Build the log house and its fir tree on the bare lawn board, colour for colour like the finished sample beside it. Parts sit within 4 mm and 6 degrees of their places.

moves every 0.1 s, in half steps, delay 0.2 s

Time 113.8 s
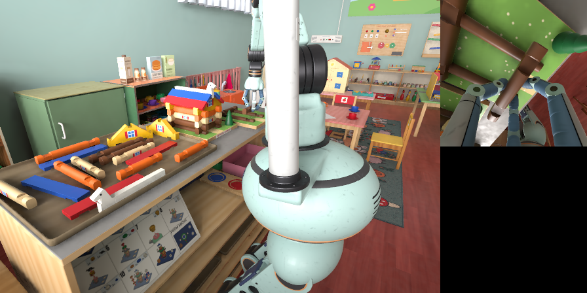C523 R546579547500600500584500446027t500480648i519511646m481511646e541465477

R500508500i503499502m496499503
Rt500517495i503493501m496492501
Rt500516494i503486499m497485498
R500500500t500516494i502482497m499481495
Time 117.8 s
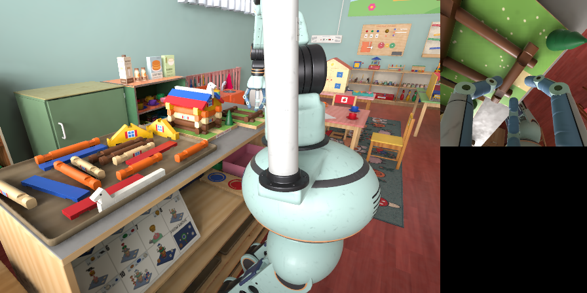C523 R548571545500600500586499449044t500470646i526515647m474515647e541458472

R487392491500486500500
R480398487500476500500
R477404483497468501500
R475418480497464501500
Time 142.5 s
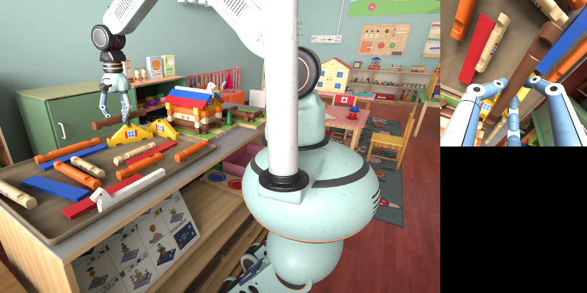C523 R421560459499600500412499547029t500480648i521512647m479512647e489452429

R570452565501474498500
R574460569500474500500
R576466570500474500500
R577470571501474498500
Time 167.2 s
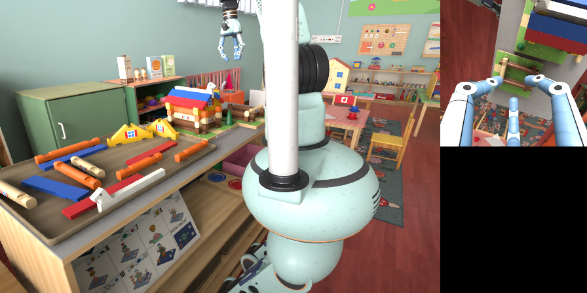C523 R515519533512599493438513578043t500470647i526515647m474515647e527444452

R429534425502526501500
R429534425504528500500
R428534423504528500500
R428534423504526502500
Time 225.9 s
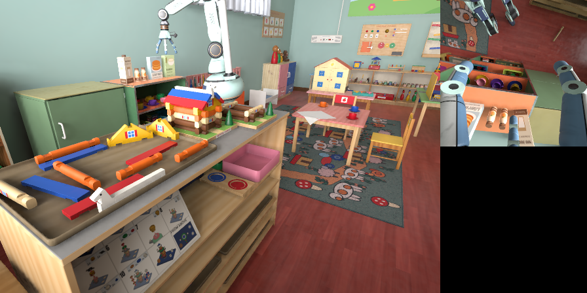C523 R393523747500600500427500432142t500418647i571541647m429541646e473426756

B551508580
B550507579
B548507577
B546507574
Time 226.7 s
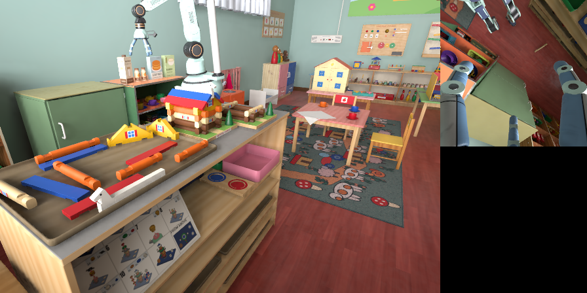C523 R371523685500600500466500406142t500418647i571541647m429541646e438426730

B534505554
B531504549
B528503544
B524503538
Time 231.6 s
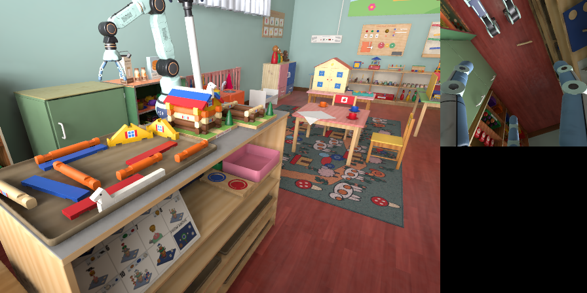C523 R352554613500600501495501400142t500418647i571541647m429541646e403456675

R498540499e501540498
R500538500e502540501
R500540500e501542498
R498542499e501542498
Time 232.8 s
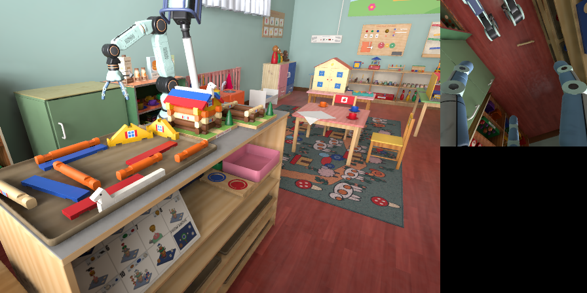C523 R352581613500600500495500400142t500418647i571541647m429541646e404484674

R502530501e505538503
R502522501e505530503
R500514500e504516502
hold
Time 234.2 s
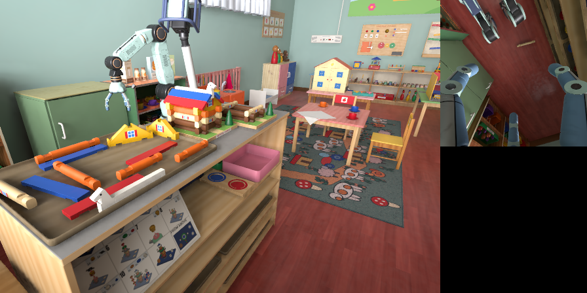C523 R355600611500600501493501400124t500430647i561535647m440535647e400494669

R523606483498518499500t500505500i491495500m510494500
R524606481498518499500t500506500i491495500m510494500
R524606481500518500500t500507500i491495500m511494500
R524604481499518502500t500508500i491495500m511494500
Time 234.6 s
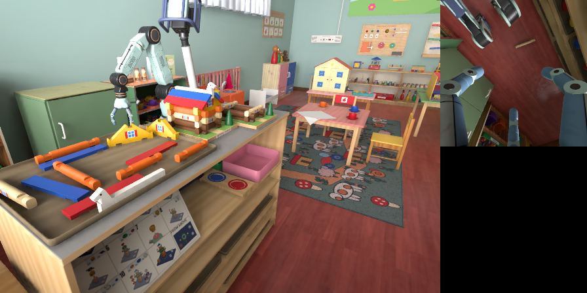C523 R360623607500600500482500402103t500437647i551529647m451528647e391498656

R523604483499518502500t500509500i490494500m511494500
R525604484498518499500t500509500i490494500m504498500
R524606481498518499500t500509500i496498500m504498500
R522602480499518502500t500509500i495497500
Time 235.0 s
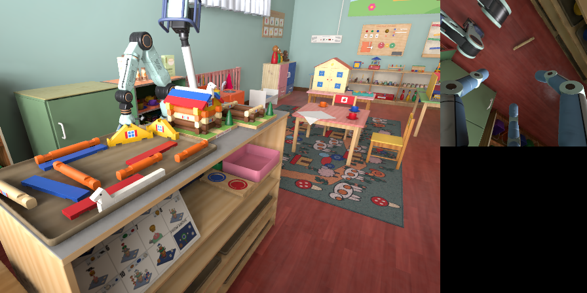C523 R365647603500600501469501405078t500447647i540523647m463521647e383509638

R524604481499518502500t500500499
R524604481498518499500t500509498i485491496m514492496
R523600483498518499500t500505500i499499500m501499500
R520594484499518502500t500505500
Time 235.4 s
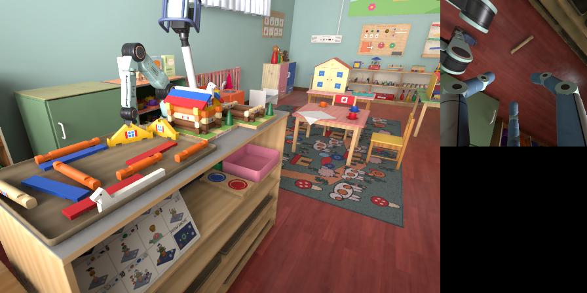C523 R371673598500600500454500411064t500455646i532519647m467519646e378526620

R519580485500514500500t500502501
R516566488498512499500i503502500
R513558489497512501500
R511558488499510502500
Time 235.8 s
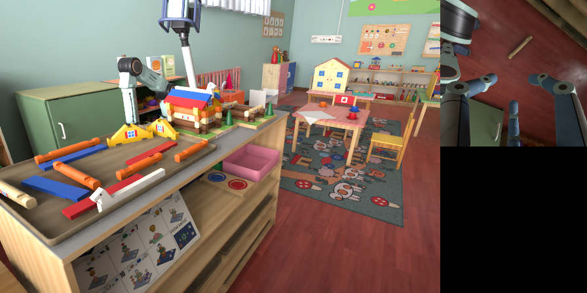C523 R375690596500600501446501416061t500460646i533519647m467519647e377543608

R513560489499510502500
R514560487498512504500
R514564487496512503500
R515578485496514503500
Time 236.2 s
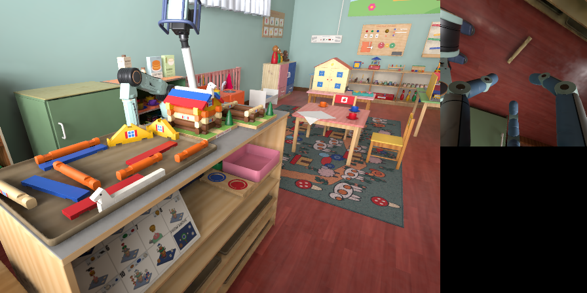C523 R379705593501600502438502421061t500461647i534519647m467519647e378556602

R520594484496518503500
R523604478494518503500
R523604478494516503500
R521600477495512502500
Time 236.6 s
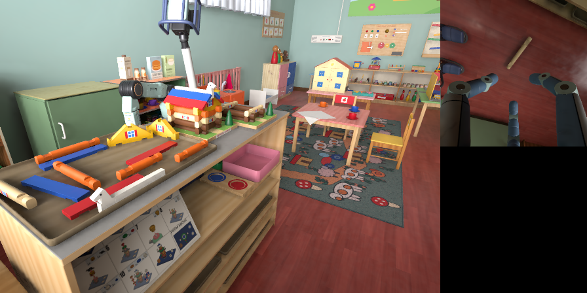C523 R383722590500600502431502428062t500461647i534519647m467519647e380576596

R521594477496510500500
R515568481
R509542487
R503522490
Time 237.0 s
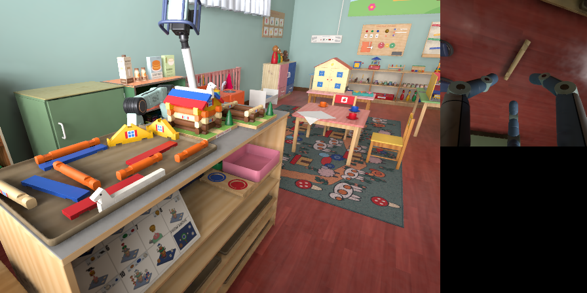C523 R388744587500600500425500434062t500461647i534519647m467519647e384595594

R501512494
R500506496
hold
R501502498
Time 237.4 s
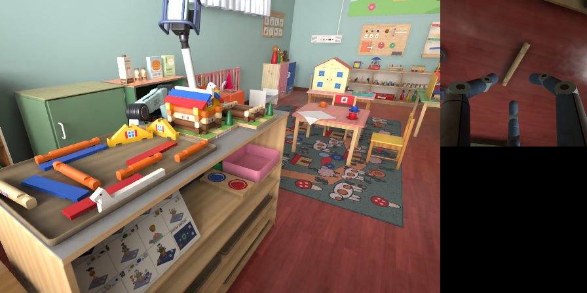C523 R388748585499600500425499434062t500461647i534519647m467519647e385599594

hold
hold
R496516498
R492534498
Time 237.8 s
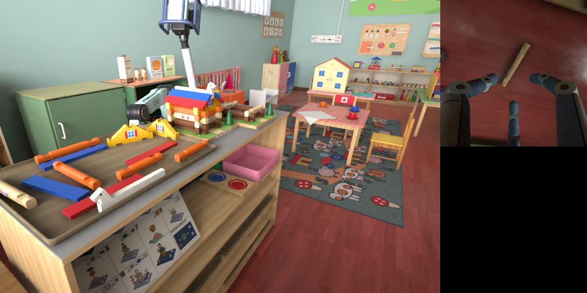C523 R389749585500600499425499434062t500461647i534519647m467519647e385599594

R489550499
R487562500
R487568500
R487570495500498500500
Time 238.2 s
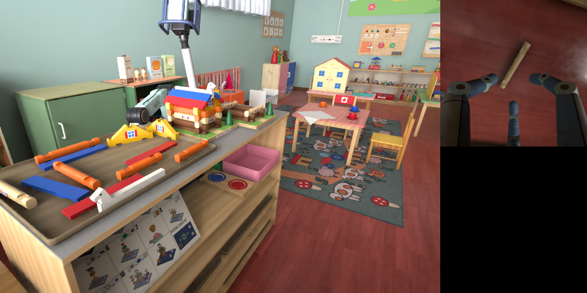C523 R387757585499600499425499434062t500461647i534519647m467519647e384609596

R485570494
R484572496503498499500
R483570493
R486568492
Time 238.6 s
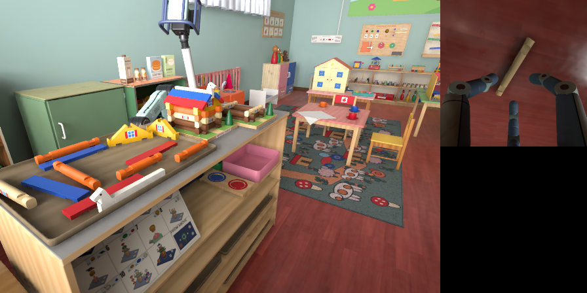C523 R383774585498600499425498434062t500461647i534519647m467519647e384626601

R491558495
R496532500
R496516500
R498510499
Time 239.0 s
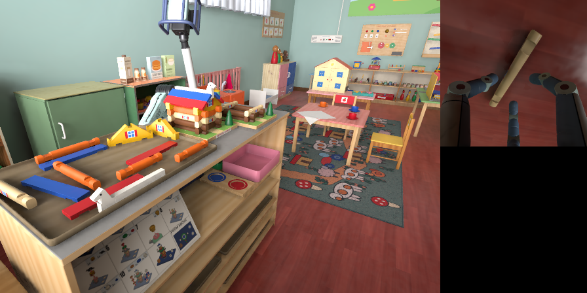C523 R381785585500600500425500433062t500461647i534519647m467519647e385639608

R498506499
hold
hold
hold
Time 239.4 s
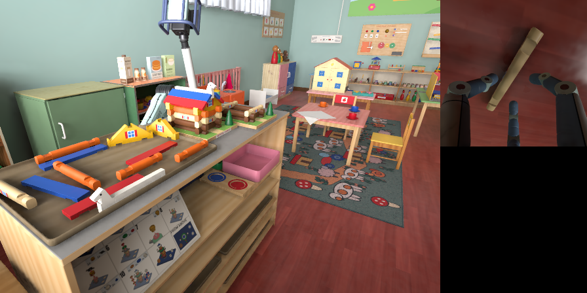C523 R381787585500600500425500433062t500461647i534519647m467519647e386641609

hold
hold
hold
R501498503
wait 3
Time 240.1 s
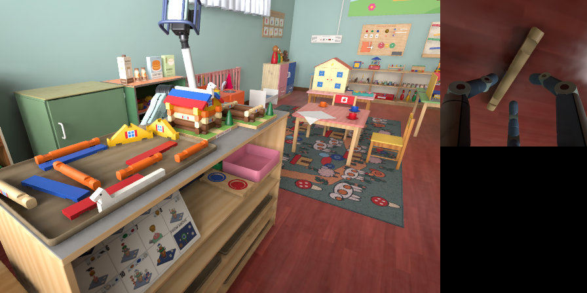C523 R381786585500600500425500433062t500461647i534519647m467519647e386640609

R501510503
R502520505
R502528505
R501530503
R500526500
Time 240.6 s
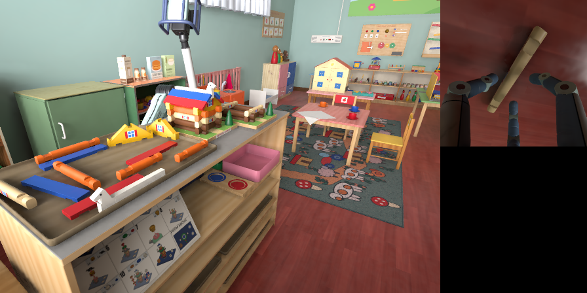C523 R381789586500600500425500433062t500461647i534519647m467519647e387645612

R498522499
R500518500
R500514500
R500508500
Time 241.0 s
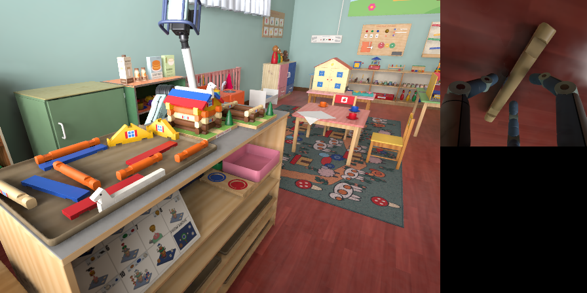C523 R381795586500600500425500434062t500461647i534519647m467519647e389652617

hold
hold
hold
Rt500518500i487493500m513493500
Rt500516502
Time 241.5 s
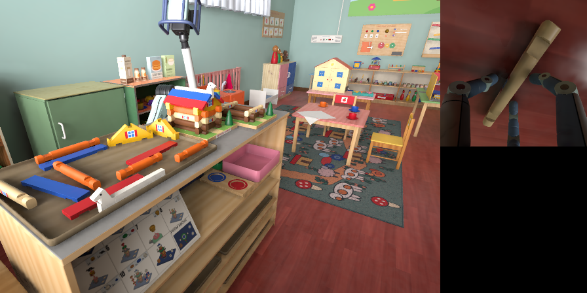C523 R381796586499600500425500433062t500461647i534519647m467519647e389653619

Rt500517501i488493500m512493500
Rt500513499
Rt500516497i497498500
Rt500522494i497497500m504497499
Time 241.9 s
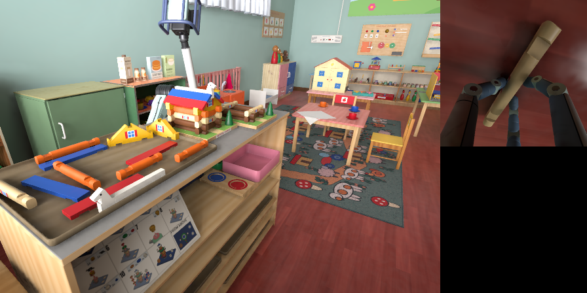C523 R381796586499600500425500433032t500478649i522513647m478513647e389653619

Rt500524492i495494499m505494498
Rt500527487i494490497m506490496
Rt500527484i492485495m507484495
Rt500525484i491479493m507478493
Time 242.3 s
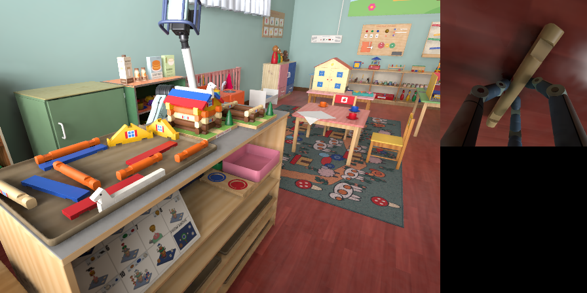C523 R381796586500600500425500433030t500485649i521517648m479518648e389653618

Rt500522485i490476491m510476491
hold
hold
R500490500
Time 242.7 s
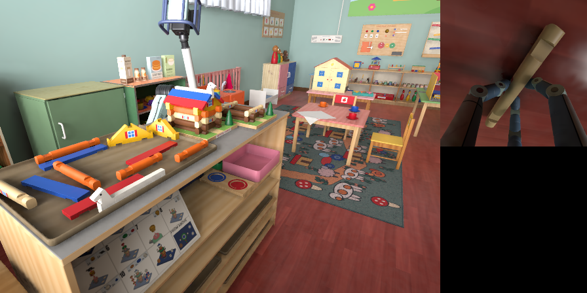C523 R381796586499600500425500433029t500482648i521514647m480514647e389653619

R500474500
R498452499
R498434499
R492414493501500498500
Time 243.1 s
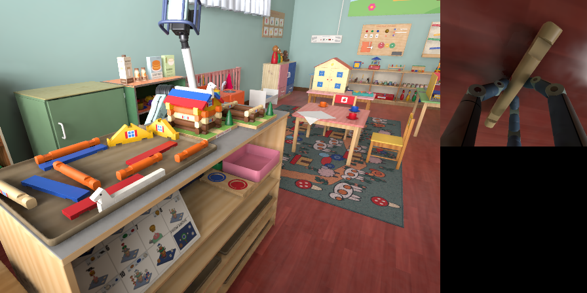C523 R381791586499600500425499433029t500482648i521513647m480513647e387645612

R483400489
R474394481
R472398480
R471398482502496501500
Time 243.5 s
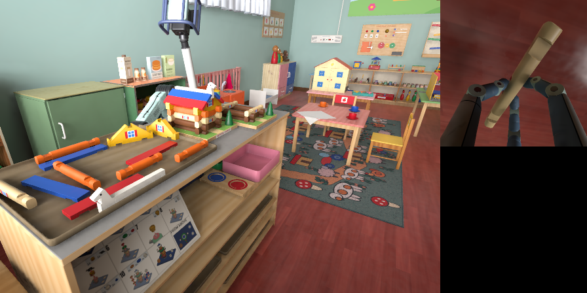C523 R378770583500600499426500433029t500482648i521513647m480513647e380622601

R471398482502492501500
R474396486500486500500
R477398492501478498500
R478396495503470499500
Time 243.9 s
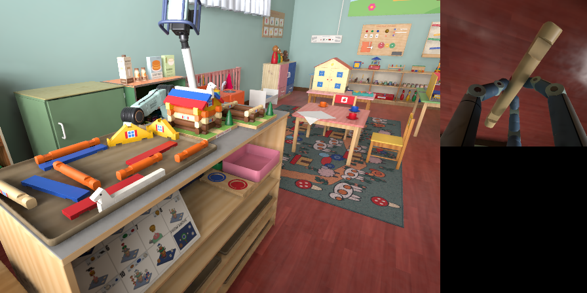C523 R371748579500600499430499429029t500481648i521513647m480513647e375599597

R482396499502464501500
R485396503500462500500
R486398509500464500500
R489398512503464499500
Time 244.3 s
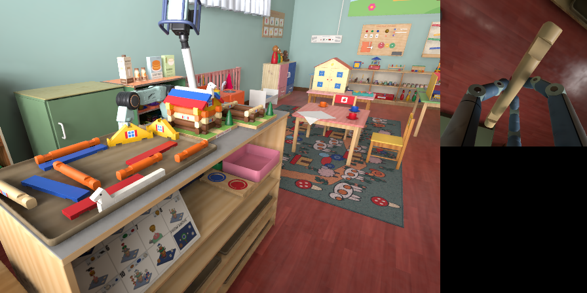C523 R367721579500600499453499412029t500481648i521513647m480513647e372577599

R491398516503464499500
R493398517500462500500
R494396520500462500500
R494398520503464499500
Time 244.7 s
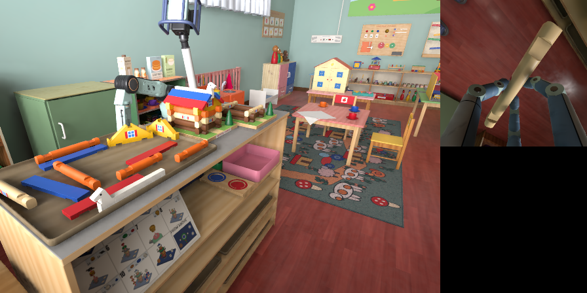C523 R365699583500600499480499402029t500481648i521513647m480513647e372555605

R494400520503464499500
R494398520500462500500
R495396522500462500500
R496398520502462501500
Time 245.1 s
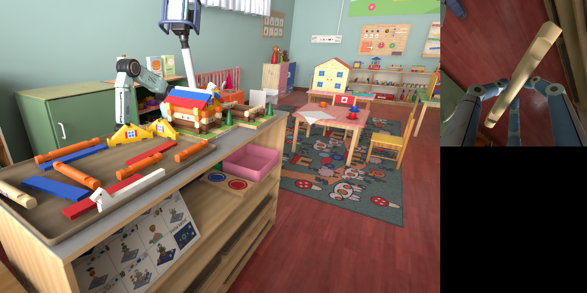C523 R364679586500600499504499400029t500481648i521513647m480513647e375534616

R494398520502462501500
R494396520501464498500
R494398520501464498500
R492400519500462500500
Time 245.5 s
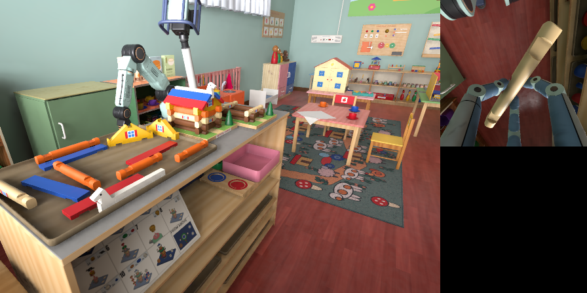C523 R363656591500600499532499405029t500481648i521513647m480513647e381517631

R494400520500464500500
R494398520502464501500
R494400520503462499500
R494398520501462498500
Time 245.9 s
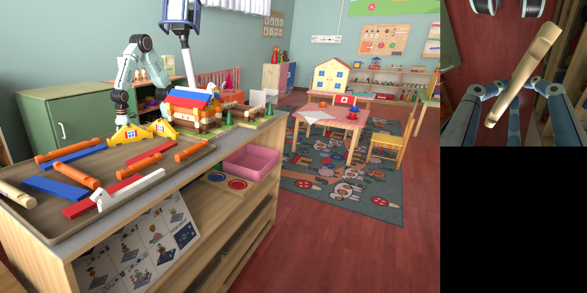C523 R361633596500600499557500418028t500481648i520513647m481513646e388505648

R494398520500464500500
R494396520500466500500
R494396520500470500500
R493402517502480501500
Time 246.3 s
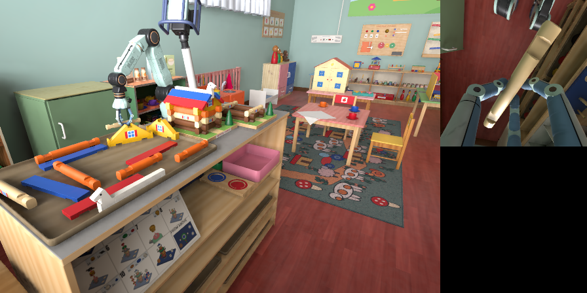C523 R360610600500600499578499437025t500480649i518512646m483512645e396498663

R494412515503486499500
R496438512
R498464508500498500500
R498482504
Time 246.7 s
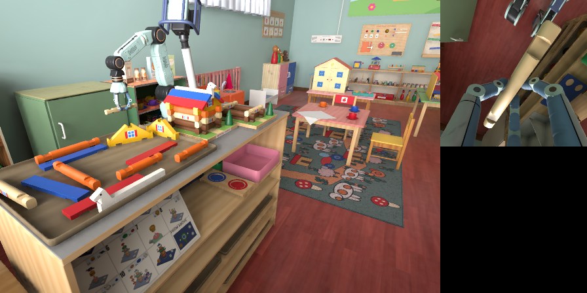C523 R359591604500600500584500446025t500480649i518512646m483512645e402496672

R499490502
hold
R500498500
hold
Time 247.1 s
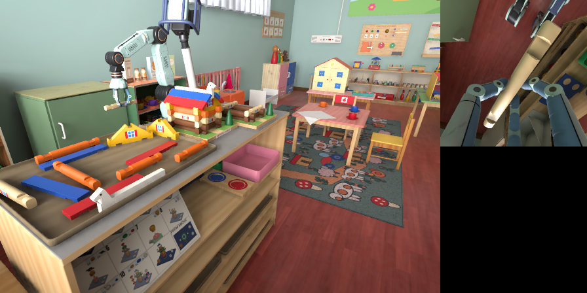C523 R359588604500600500584500446025t500480649i518512646m483512645e403496674

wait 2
R500498500
R500492500e500496500
R500482500e500488500
R500472500e502480501
R502464501e501472503
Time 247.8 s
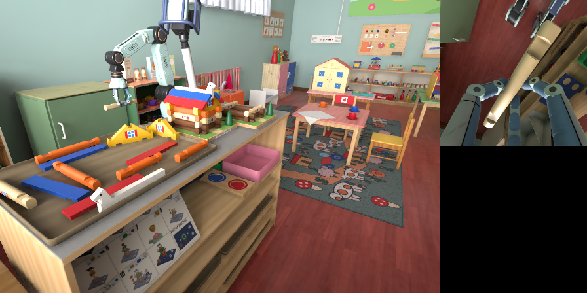C523 R359586604500600500584500446025t500480649i518512646m483512645e403494674

R502456501e503466504
R501448503e503462504
R499448502e503460504
R500450500e501458503
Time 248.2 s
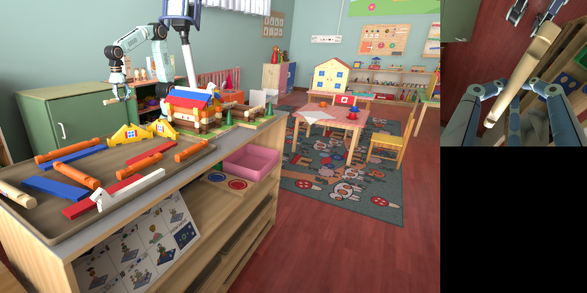C523 R359578605500600500584500446025t500480649i518512646m483512645e403487675

R500456500e500458500
R500460500e500458500
R500462500e500458500
R500464500e498458499
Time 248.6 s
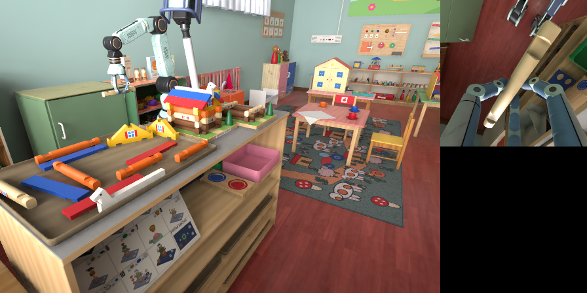C523 R359567605500600500584500446025t500480649i518512646m483512645e404478676

R500462500e498458499
R501460498e500458500
R501460498e500458500
R498460499e498458499
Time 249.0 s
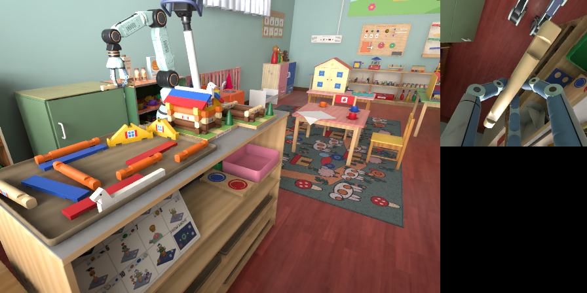C523 R359559605500600500584500446025t500480649i518512646m483512645e403469675

R498460499e498458499
R498460499e500458500
R500460500e500460500
R500458500e500460500
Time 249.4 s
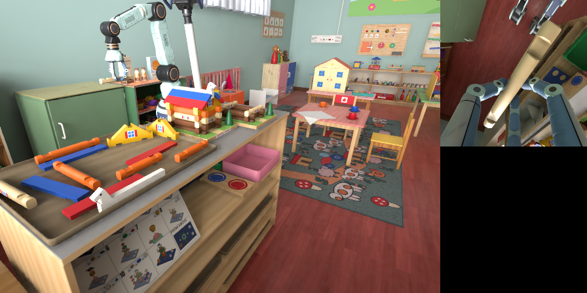C523 R359550605500600500584500446025t500480649i518512646m483512645e403460675

R499460497e498462499
R499462497e499462497
R500460500e500462500
R500460500e500462500
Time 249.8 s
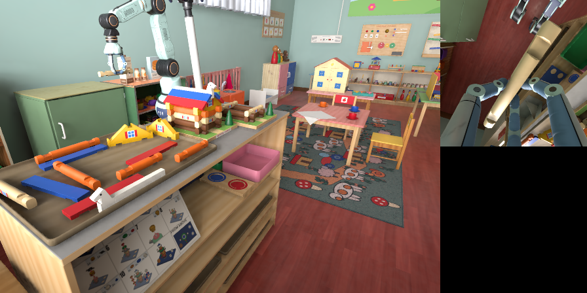C523 R359541604500600500584500446025t500480649i518512646m483512645e403451675

R500460500e500462500
R500462500e500462500
R500462500e500460500
R500460500e498458499
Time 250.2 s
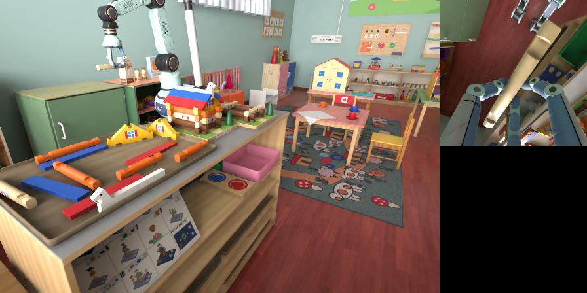C523 R359532604500600500584500446025t500480649i518512646m483512645e403442675

R500464500e499456497
R500470500e496456495
R500480500e497468496
Re499486497
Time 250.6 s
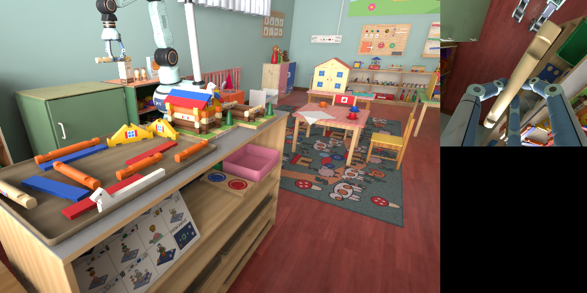C523 R359524604500600500584500446025t500480649i518512646m483512645e403433674

hold
hold
hold
hold
